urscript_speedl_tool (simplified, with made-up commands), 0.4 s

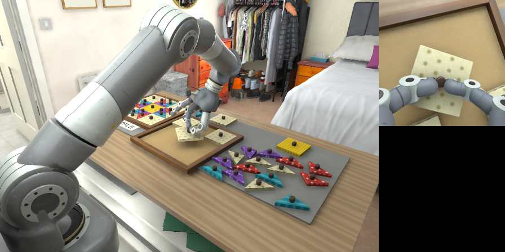R -2 457 903, -47 88 -5, -40 -16 90, 8, tips 0 -18 158, 30 106 170, 0 13 160, -30 106 170. Base. Camera 533, 0 44 90, 100 1 0

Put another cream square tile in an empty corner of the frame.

speedl(in_tool([0.164, 0.150, 0.108, 0.47, 0.17, -0.95]), a=5)
rq_move(255)
set_thumb([0.000, 0.000, 0.000])
set_index([0.000, 0.000, 0.000])
set_middle([0.000, 0.000, 0.000])
set_ring([0.000, 0.000, 0.000])
set_base([0.000, 0.000, 0.000])
